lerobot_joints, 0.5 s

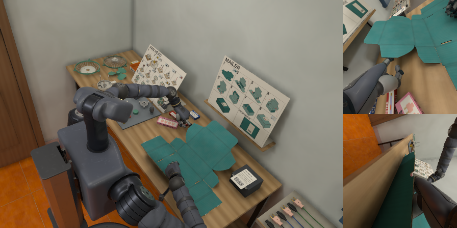R joints 40 41 -77 121 18 -40 -15, 441 -11 18, 65 9 -75, -4 100 8, 44, tips 13 18 124, 21 77 126, 4 76 125, -12 77 122, -28 79 109. L joints 78 37 -93 51 120 -56 -63, 662 260 40, -2 4 -100, -44 90 4, 0, tips 39 -84 86, 26 -143 97, 5 -40 64, -10 -38 58, -20 -35 57. Torso joints 675. Base. Camera -190 -647 1211, 49 57 -66, 81 -58 9
{"right_j1.pos": 39.8, "right_j2.pos": 41.3, "right_j3.pos": -76.9, "right_j4.pos": 121.4, "right_j5.pos": 18.4, "right_j6.pos": -39.7, "right_j7.pos": -15.4, "right_grip.pos": 46, "right_thumb_x.pos": 13.4, "right_thumb_y.pos": 18.2, "right_thumb_z.pos": 124.3, "right_index_x.pos": 20.6, "right_index_y.pos": 77.3, "right_index_z.pos": 125.7, "right_middle_x.pos": 3.8, "right_middle_y.pos": 76.5, "right_middle_z.pos": 125.2, "right_ring_x.pos": -12.5, "right_ring_y.pos": 76.7, "right_ring_z.pos": 121.8, "right_little_x.pos": -27.9, "right_little_y.pos": 78.7, "right_little_z.pos": 109.4, "left_j1.pos": 77.6, "left_j2.pos": 37.0, "left_j3.pos": -92.9, "left_j4.pos": 50.8, "left_j5.pos": 120.3, "left_j6.pos": -56.2, "left_j7.pos": -63.1, "left_grip.pos": 0, "left_thumb_x.pos": 39.2, "left_thumb_y.pos": -83.6, "left_thumb_z.pos": 85.8, "left_index_x.pos": 26.3, "left_index_y.pos": -142.8, "left_index_z.pos": 97.1, "left_middle_x.pos": 5.3, "left_middle_y.pos": -39.9, "left_middle_z.pos": 63.7, "left_ring_x.pos": -9.7, "left_ring_y.pos": -37.8, "left_ring_z.pos": 58.4, "left_little_x.pos": -20.1, "left_little_y.pos": -35.5, "left_little_z.pos": 56.7, "t1.pos": 674.9, "forward.pos": 0.0, "left.pos": 0.0, "turn_left.pos": 0.0}

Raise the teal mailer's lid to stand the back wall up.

{"right_j1.pos": 39.1, "right_j2.pos": 40.9, "right_j3.pos": -77.5, "right_j4.pos": 118.6, "right_j5.pos": 19.1, "right_j6.pos": -37.8, "right_j7.pos": -15.4, "right_grip.pos": 48, "right_thumb_x.pos": 33.4, "right_thumb_y.pos": 19.0, "right_thumb_z.pos": 124.2, "right_index_x.pos": 23.4, "right_index_y.pos": 81.9, "right_index_z.pos": 125.6, "right_middle_x.pos": 3.7, "right_middle_y.pos": 76.4, "right_middle_z.pos": 125.3, "right_ring_x.pos": -12.5, "right_ring_y.pos": 76.2, "right_ring_z.pos": 121.7, "right_little_x.pos": -27.9, "right_little_y.pos": 78.2, "right_little_z.pos": 109.4, "left_j1.pos": 82.6, "left_j2.pos": 40.7, "left_j3.pos": -92.4, "left_j4.pos": 59.6, "left_j5.pos": 121.8, "left_j6.pos": -66.3, "left_j7.pos": -70.0, "left_grip.pos": 0, "left_thumb_x.pos": 39.2, "left_thumb_y.pos": -83.5, "left_thumb_z.pos": 85.8, "left_index_x.pos": 28.4, "left_index_y.pos": -144.4, "left_index_z.pos": 95.7, "left_middle_x.pos": 5.3, "left_middle_y.pos": -40.0, "left_middle_z.pos": 63.6, "left_ring_x.pos": -10.3, "left_ring_y.pos": -37.8, "left_ring_z.pos": 58.5, "left_little_x.pos": -20.9, "left_little_y.pos": -37.6, "left_little_z.pos": 54.6, "t1.pos": 674.9, "forward.pos": 0.0, "left.pos": 0.0, "turn_left.pos": 0.0}
